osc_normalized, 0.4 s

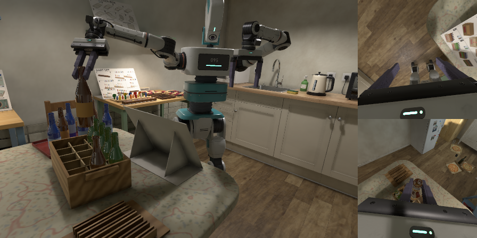R 529 -691 1173, 67 -22 -71, -32 -95 0, 28. L 439 37 1129, 0 0 -100, 0 -100 0, 128. Base. Camera 1362 -559 1250, -92 27 -28, 27 96 4

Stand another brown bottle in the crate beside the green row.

[0.089, 0.067, -0.065, 0.003, -0.002, 0.076, 1.00, 0.000, 0.000, 0.000, 0.000, 0.000, 0.000, -1.00, 0.000, 0.000, 0.000]
